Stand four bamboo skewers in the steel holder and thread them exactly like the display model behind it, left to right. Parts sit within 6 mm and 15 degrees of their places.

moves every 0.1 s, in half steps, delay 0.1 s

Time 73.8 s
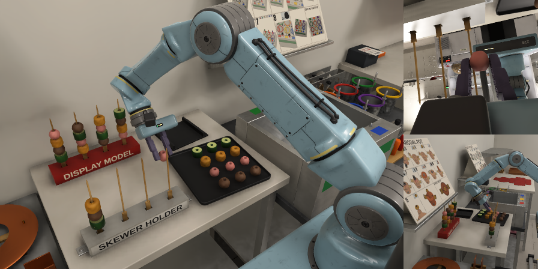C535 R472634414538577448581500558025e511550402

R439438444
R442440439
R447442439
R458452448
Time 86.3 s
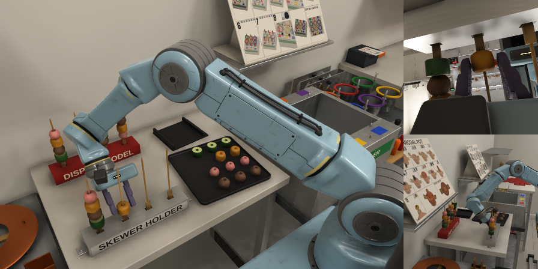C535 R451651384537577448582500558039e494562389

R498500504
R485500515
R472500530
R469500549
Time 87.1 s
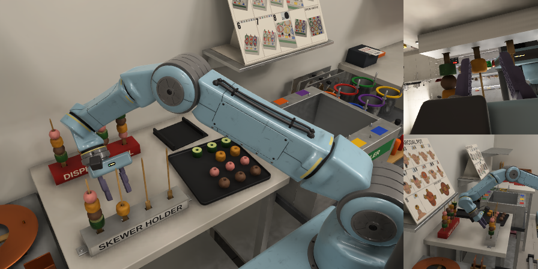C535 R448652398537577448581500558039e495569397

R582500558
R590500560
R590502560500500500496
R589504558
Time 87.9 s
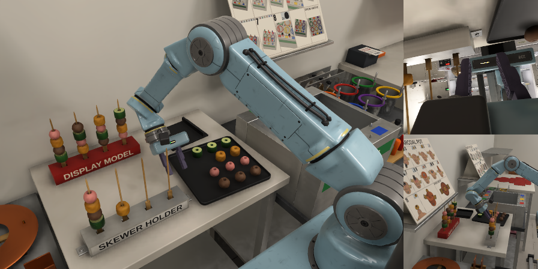C535 R484653422537577448582500558035e510558410

R593512551500500500500
R574510540
R553506529
R529502513
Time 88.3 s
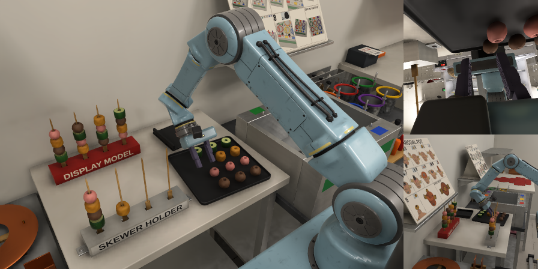C535 R503655432537577447582500558035e519555417

R511502506
hold
hold
R505518496
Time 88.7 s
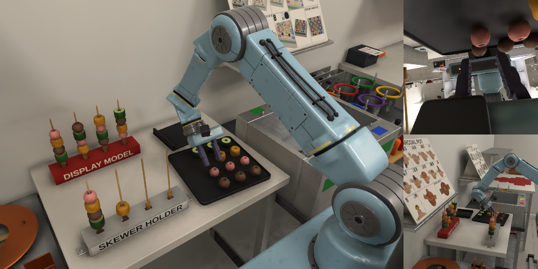C535 R507656434537577448581500558035e521555418

R508538493
R507544495
R505540498
R504524500
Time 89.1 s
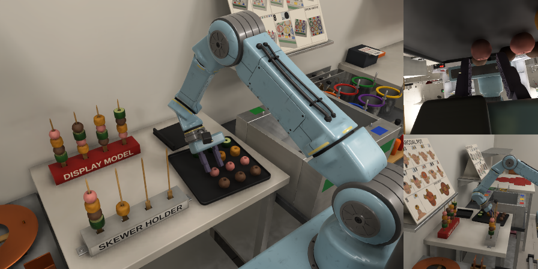C535 R508662433537576448581500558035e520559419

hold
hold
R500498500500500500488
hold
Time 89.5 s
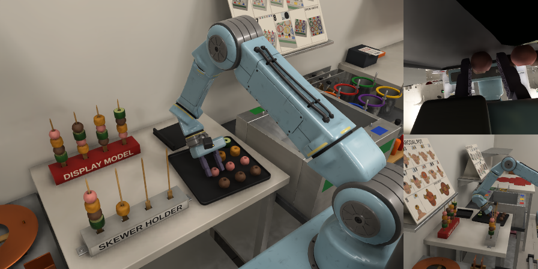C535 R508665433537577448581500558035e519561420

hold
hold
R498500499500500500496
hold
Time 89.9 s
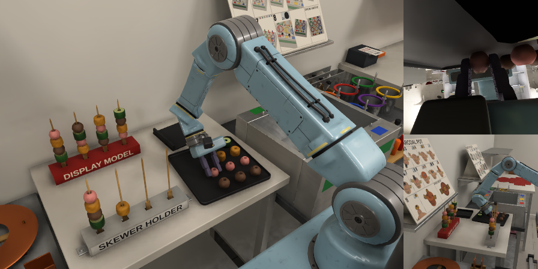C535 R508665433537576448581500558025e519561420

hold
hold
R500478500
R498454499
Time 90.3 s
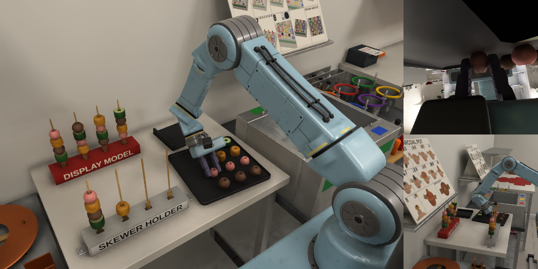C535 R508665433537576448581500558024e519561420

R482432490
R463422484
R443424476
R432432470500500500500
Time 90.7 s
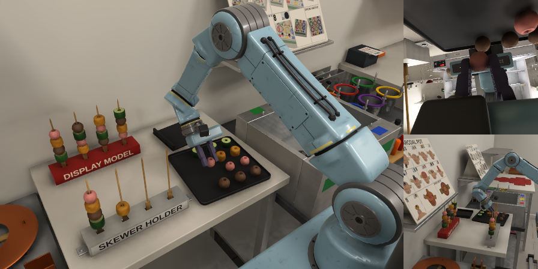C535 R503650431537577448581500558024e520550413

R426436464
R427438463
R430438462
R432438458
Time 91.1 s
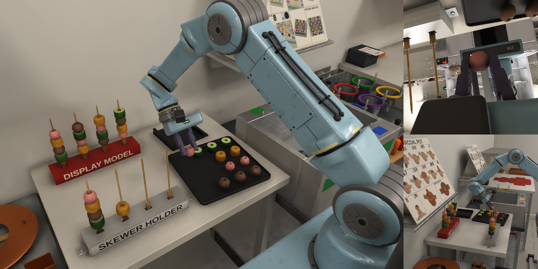C535 R487636423537577448581500558024e517546405

R435438451
R438438446
R444438444
R446440444
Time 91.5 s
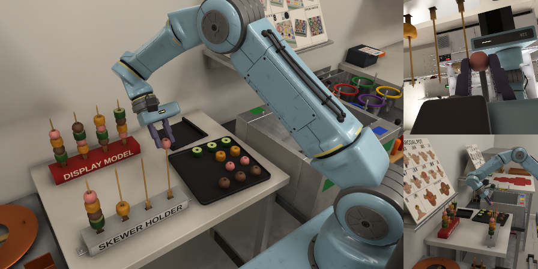C535 R475624414537577448581500558024e514543400

R459452450
R470466463
R485482481
R494494494
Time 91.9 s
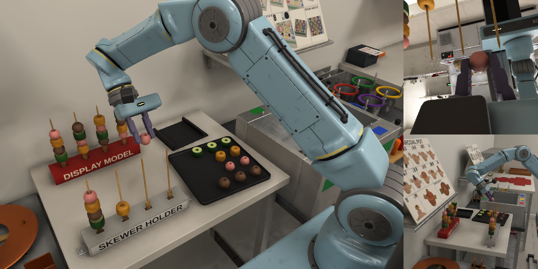C535 R465613402537577448582500558024e512541393

hold
hold
hold
hold
R488500480
